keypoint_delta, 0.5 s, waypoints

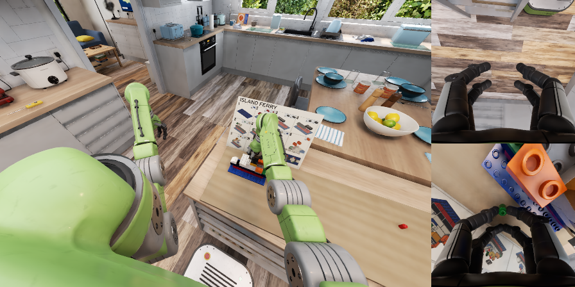R 219 647 467, 1 100 0, -93 0 -36, 9, tips 19 -13 146, 18 12 146, -18 4 145, -18 -5 145. L -294 535 495, 0 100 0, -42 0 -91, 43, tips 18 30 146, 18 -29 146, -18 -30 146, -18 30 147. Base. Camera 681, 0 75 66, 100 0 0

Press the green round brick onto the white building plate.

R501489500491500496508500503t500526486i500463477m500466475r500534475 L500500500498500496502500504t500500500i500500500m500501500r500501500 B500500500
